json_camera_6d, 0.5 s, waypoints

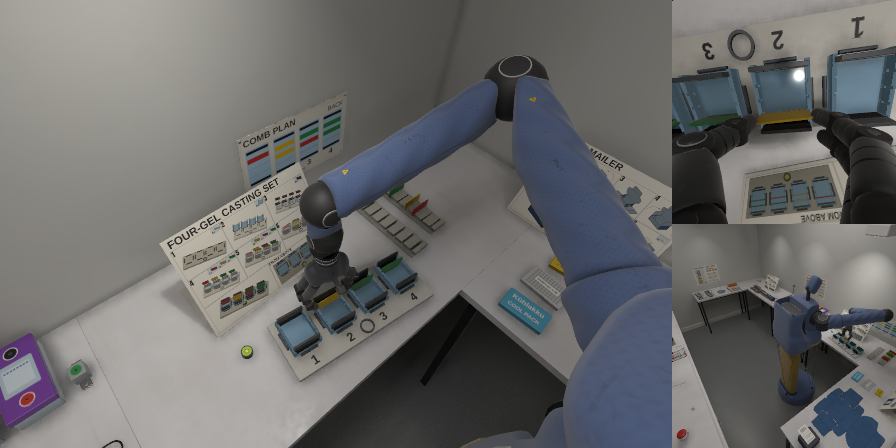R -21 185 1047, 1 61 79, -92 32 -24, 75, tips 0 -47 176, 15 44 179, -15 58 178. Base. Camera 1001, 5 -64 -77
{"arm": {"position": [-0.021, 0.185, 1.047], "rotation": [0.402, 0.721, -0.564, -0.915, 0.324, -0.239], "gripper": 0.075, "thumb": [0.000, -0.047, 0.176], "index": [0.015, 0.044, 0.179], "middle": [-0.015, 0.058, 0.178]}, "base": [0.000, 0.000, 0.000]}

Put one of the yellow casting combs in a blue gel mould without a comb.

{"arm": {"position": [-0.021, 0.189, 1.052], "rotation": [0.403, 0.714, -0.572, -0.915, 0.295, -0.275], "gripper": 0.060, "thumb": [0.000, -0.037, 0.175], "index": [0.015, 0.031, 0.177], "middle": [-0.015, 0.058, 0.178]}, "base": [0.000, 0.000, 0.000]}
